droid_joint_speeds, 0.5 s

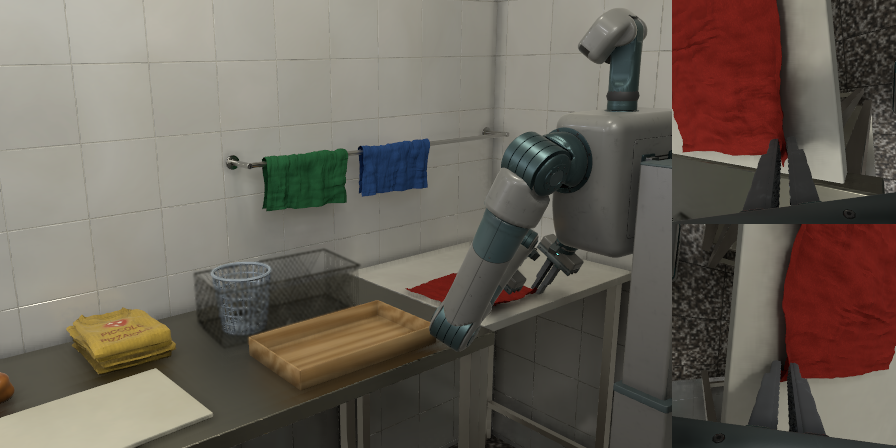R joints 9 45 -40 135 16 -86 -38, 465 -250 25, 50 3 -87, 87 6 50, 10. L joints 22 11 -65 124 -4 -112 -22, 449 5 28, 50 4 -87, -86 -6 -50, 10. Torso joints 886. Base. Camera -841 1286 710, 83 -51 -24, -53 -85 -2

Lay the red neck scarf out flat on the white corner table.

[0.00, 0.00, 0.00, 0.00, 0.00, 0.00, 0.00, 0.96, 0.27, 0.09, -0.29, -0.01, 0.24, 0.00, 0.37, 0.96, -0.001, 0.000, 0.000, 0.000]
